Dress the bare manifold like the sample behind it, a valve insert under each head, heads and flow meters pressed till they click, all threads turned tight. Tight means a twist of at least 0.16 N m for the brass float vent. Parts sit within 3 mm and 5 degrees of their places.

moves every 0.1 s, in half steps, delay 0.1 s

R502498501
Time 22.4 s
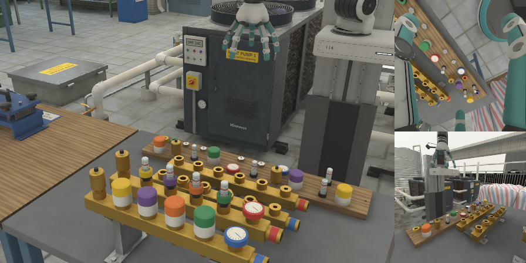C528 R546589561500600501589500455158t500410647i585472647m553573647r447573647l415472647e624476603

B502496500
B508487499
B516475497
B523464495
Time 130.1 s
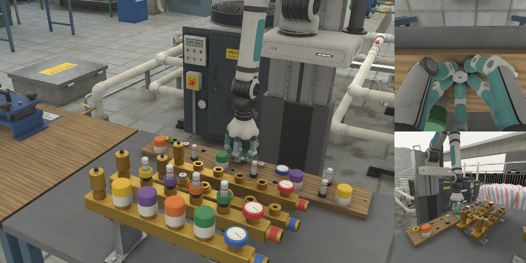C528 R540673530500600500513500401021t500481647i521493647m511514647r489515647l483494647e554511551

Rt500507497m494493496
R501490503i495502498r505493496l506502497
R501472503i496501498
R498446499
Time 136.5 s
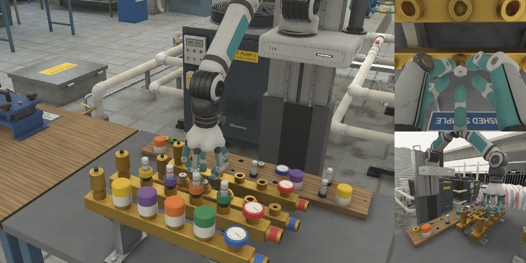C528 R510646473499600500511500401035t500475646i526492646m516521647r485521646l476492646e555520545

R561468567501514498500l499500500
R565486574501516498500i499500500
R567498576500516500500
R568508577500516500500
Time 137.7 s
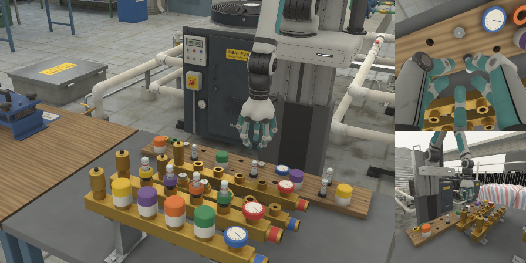C528 R551651517500600500477500403035t500475646i524492647m515520647r485521646l476492646e570496557

R524528529500508500500
R511516515
hold
hold
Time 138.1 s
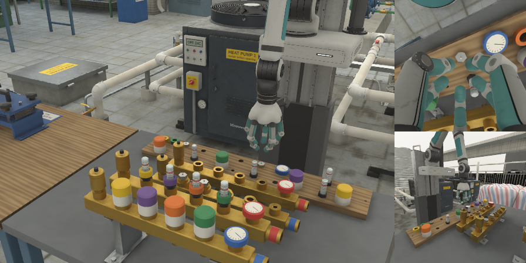C528 R556656522500600500472500404035t500475646i524492647m515520647r485521646l476492646e571497555

hold
R499520502498502499500
R498540499
R499548502500500500500
R499544502
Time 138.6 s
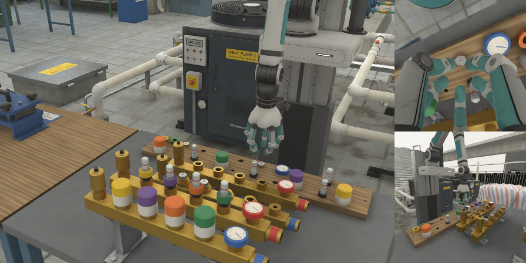C528 R556662522500600500471500404035t500475646i524492647m515520647r485521646l476492646e568503551

R501544503
R501542503
R499532502
R498520503
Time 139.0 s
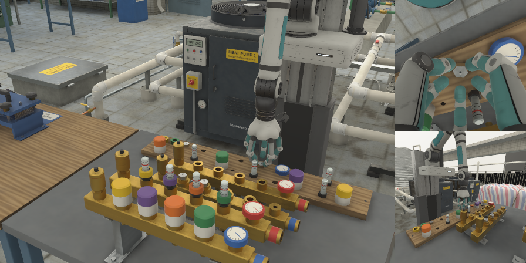C528 R556671522500600500472500404035t500475646i524492647m515520647r485521646l476492646e566510545

R498510503
hold
hold
Rt500503500i497501500m498498500r501498500l502501500
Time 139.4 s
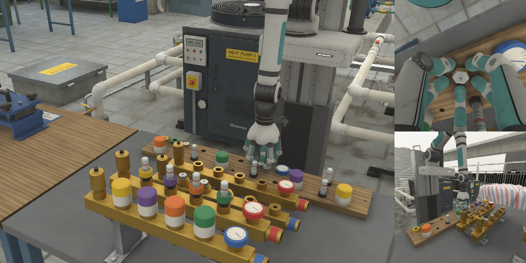C528 R556673522500600500472500404035t500475646i524492646m515520646r485521646l476492646e566511545

Rt500504500i496501500m497496500r502497500l504502500
Rt500504500
Rt500504500i496501500m497496500r502497500l504502500
Rt500504500i496502500m497496500r502497500l504501500
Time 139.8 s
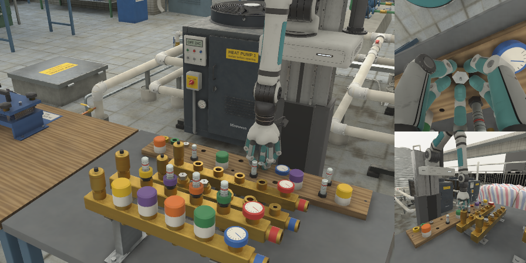C528 R556673522500600500472500404027t500479646i520493646m513517646r487518646l479493646e566511545

Rt500504500i496502500m497496500r502497500l504501500
Rt500504500i495502500m497496500r503497500l504501500
Rt500499500i500501500m499500500r503497500l504501500
Rt500499500r503497501l505502500
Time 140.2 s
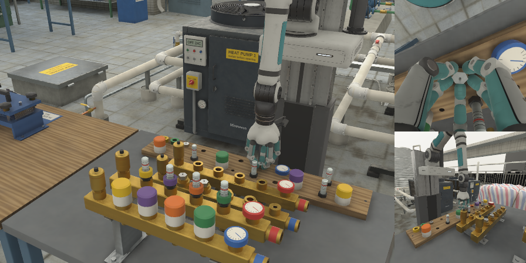C528 R556673522500600500472500404021t500481647i518494647m511515647r489515647l483494647e566511545

Rt500502499i497501498m498497498r501499499l502501499
Rt500507497i492503496m495493496r503495496l506502496
Rt500507497i489503495m494492495r503494495l507503495
R501490503i490503496r504494496
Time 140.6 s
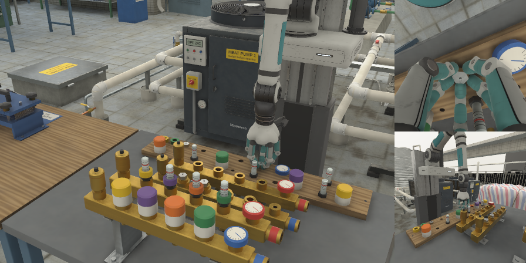C528 R556673522500600500472500404019t500483646i518494646m510515646r490514646l484495646e566511545

R501470503m495492496r504495497
R498446499
R495422494
R486412478
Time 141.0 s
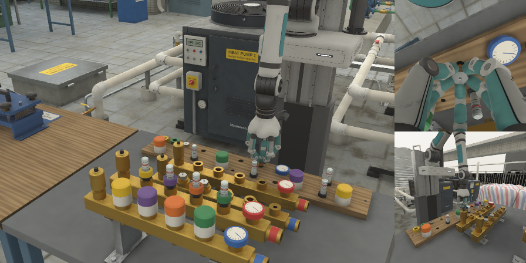C528 R556663521500600500472500404019t500483646i518494647m510515647r490514646l484495646e568503551

R474412460
R463424440
R456440426
R452458418
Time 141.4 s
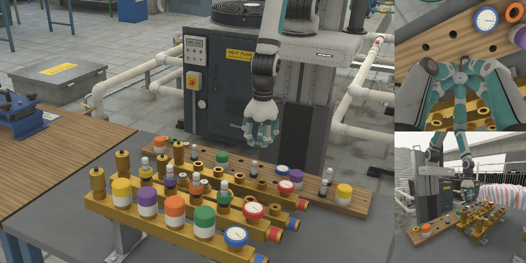C528 R549647509500600500472500404019t500483646i517494647m510515647r490514646l484495646e570496557

R450470414
R448480410
R448488410
R448494410
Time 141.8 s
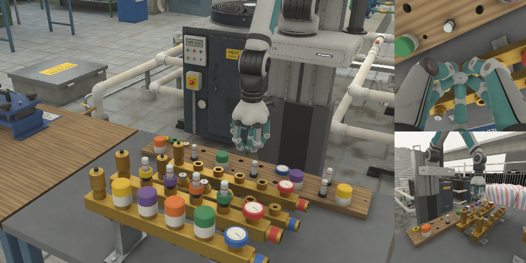C528 R538642489500600501472500404019t500483646i517494647m510515647r490514646l484495646e567503551

R446500409r504496498l506502497
R448508413
R452514418
R462518432
